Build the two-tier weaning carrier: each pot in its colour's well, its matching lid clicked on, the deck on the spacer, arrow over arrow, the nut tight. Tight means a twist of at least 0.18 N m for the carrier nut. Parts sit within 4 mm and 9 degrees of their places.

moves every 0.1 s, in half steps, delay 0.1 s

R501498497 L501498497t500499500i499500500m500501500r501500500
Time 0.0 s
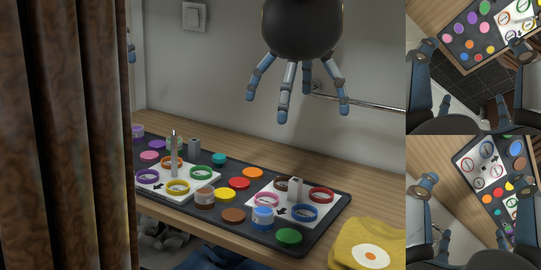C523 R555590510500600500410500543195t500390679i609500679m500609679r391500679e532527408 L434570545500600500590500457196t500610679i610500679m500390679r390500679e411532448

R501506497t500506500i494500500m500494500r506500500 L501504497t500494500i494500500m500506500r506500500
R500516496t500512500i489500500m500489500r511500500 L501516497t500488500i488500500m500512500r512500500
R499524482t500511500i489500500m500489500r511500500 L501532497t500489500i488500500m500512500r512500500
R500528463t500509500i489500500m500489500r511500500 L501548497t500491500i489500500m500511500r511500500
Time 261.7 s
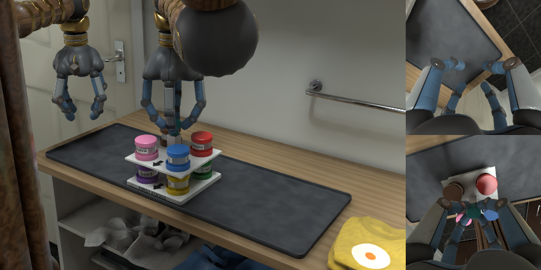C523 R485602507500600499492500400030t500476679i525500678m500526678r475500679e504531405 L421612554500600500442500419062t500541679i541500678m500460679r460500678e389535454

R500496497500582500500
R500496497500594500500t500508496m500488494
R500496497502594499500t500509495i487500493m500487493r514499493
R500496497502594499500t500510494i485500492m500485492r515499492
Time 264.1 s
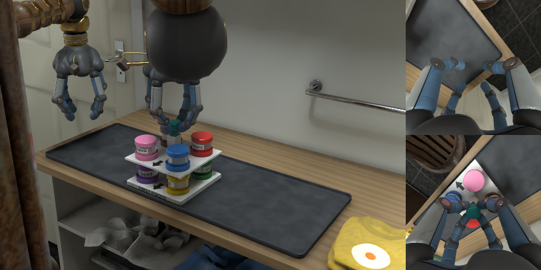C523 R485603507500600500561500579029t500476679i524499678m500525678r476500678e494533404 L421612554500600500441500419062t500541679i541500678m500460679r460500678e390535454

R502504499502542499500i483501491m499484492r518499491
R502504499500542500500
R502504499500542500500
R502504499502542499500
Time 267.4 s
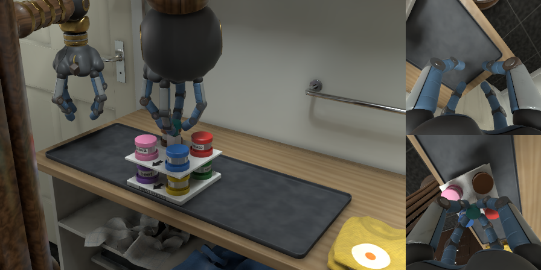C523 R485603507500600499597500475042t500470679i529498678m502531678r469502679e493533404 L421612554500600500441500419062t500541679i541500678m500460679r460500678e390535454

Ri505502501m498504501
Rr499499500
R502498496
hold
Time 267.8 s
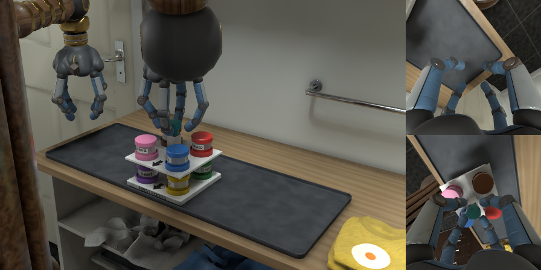C523 R485603507500600499597500475050t500466679i534499679m500535679r466501679e493533403 L421612554500600500441500419062t500541679i541500678m500460679r460500678e390535454

hold
R502500496
hold
hold
R500486497t500498500i502501500m500501500r498500500
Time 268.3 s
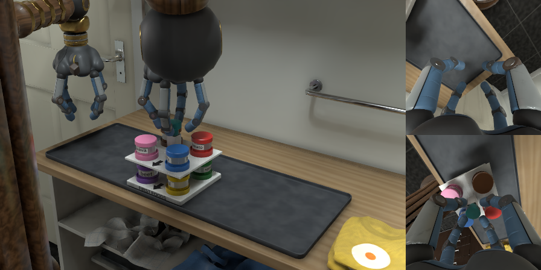C523 R485603507500600499597500475050t500466679i534499679m500535679r466500679e493533403 L421612554500600500441500419062t500541679i541500678m500460679r460500678e390535454

R502472496t500494500i505501500m500505500r495500500
R512460489t500495500
R525454480i504500500
R547464462m500501500
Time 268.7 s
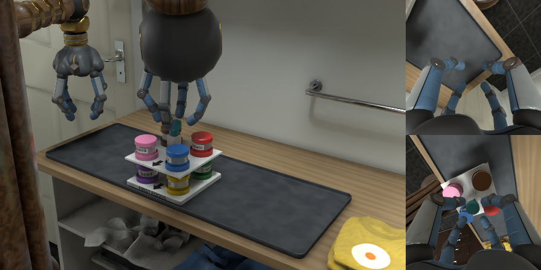C523 R487596506500600500597500475059t500461679i538500679m500539679r461500679e492533401 L421612554500600500441500419062t500541679i541500678m500460679r460500678e390535454

R566478448500500500500
R574490442
R576494444
R576496444
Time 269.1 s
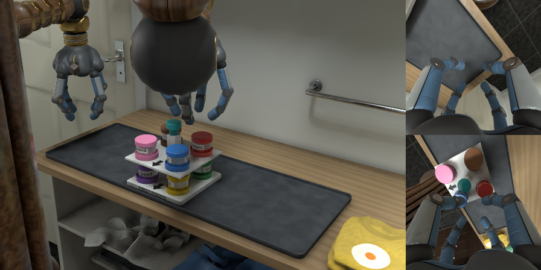C523 R501592495500600500597501475060t500460679i540500679m500540679r461500679e490535391 L421612554500600500441500419062t500541679i541500678m500460679r460500678e390535454

R576496444
R574496442
R573496444
R565496449
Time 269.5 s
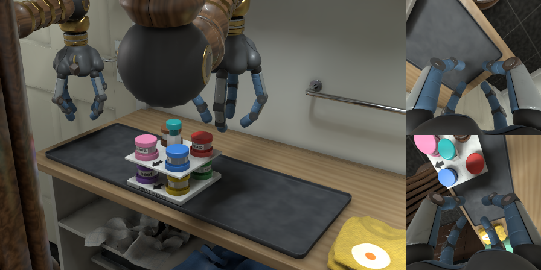C523 R520591482499600500597501475060t500460679i540500679m500540679r461500679e488535383 L421612554500600500442500419062t500541679i541500678m500460679r460500678e390535454

R555496456
R540496469
R525498480
R512500489
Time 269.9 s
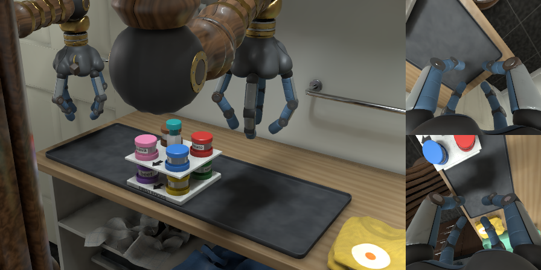C523 R529590475500600500597501475060t500460679i540500679m500540679r461500679e487535381 L421612553500600500442500419062t500541679i541500678m500460679r460500678e390535454

R504500495502500499500
hold
R500498497
hold
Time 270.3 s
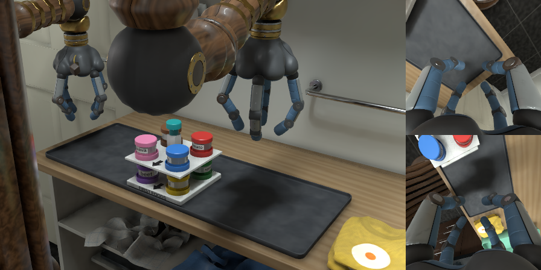C523 R530590474500600501597500475060t500460679i540500679m500540679r461500679e486535380 L421612554500600500441500419062t500541679i541500678m500460679r460500678e390535454

hold
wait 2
R497500500
hold
hold
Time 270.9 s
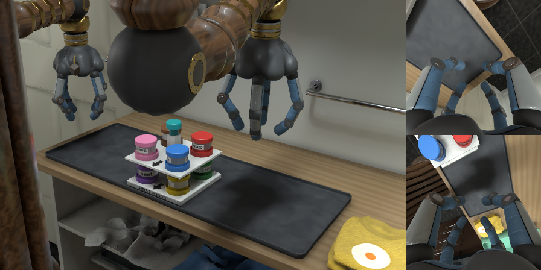C523 R530590475500600501597500475060t500460679i540500679m500540679r461500679e487535380 L421612554500600500441500419062t500541679i541500678m500460679r460500678e390535454

hold
hold
hold
hold
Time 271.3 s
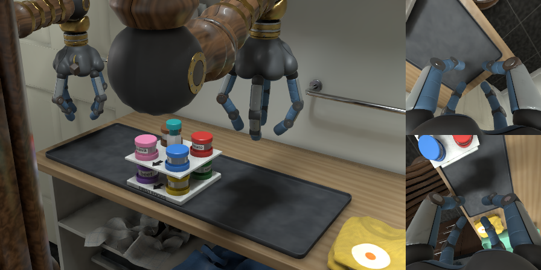C523 R530590475500600501597500475060t500460679i540500679m500540679r461500679e487535380 L421612554500600500441500419062t500541679i541500678m500460679r460500678e390535454

hold
hold
hold
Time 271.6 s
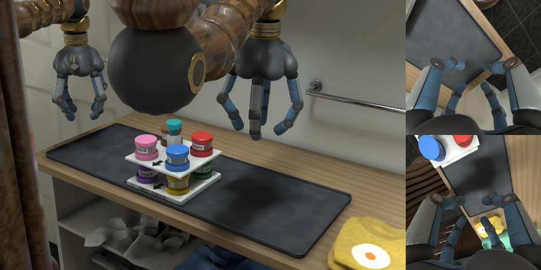C523 R530590475500600501597500475060t500460679i540500679m500540679r461500679e487535380 L421612554500600500441500419062t500541679i541500678m500460679r460500678e390535454

hold
hold
hold
hold
hold
hold
R499498498
done
